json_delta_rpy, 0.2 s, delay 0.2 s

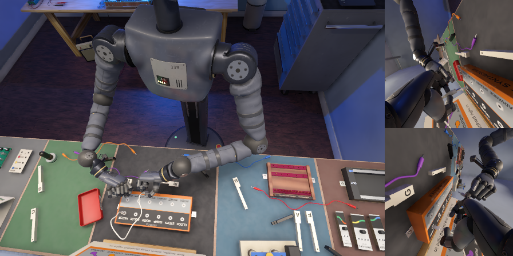R 533 -148 98, 76 28 -58, -33 94 2, 15, tips 17 25 106, 17 68 108, 6 43 73, -10 41 61, -21 39 57. L 496 -51 135, 84 -24 -48, 28 96 1, 0, tips 19 -35 107, 19 -55 107, 7 -45 62, -10 -43 56, -22 -42 51. Base. Camera 541 228 944, -43 -18 -88, -26 96 -6

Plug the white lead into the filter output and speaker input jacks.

{"right": {"position": {"x": 0.9, "y": 0.2, "z": 1.1}, "ring": {"ring_x": 0.0, "ring_y": 0.0, "ring_z": 1.8}}, "left": {"position": {"x": -0.7, "y": -1.2, "z": -0.1}}}
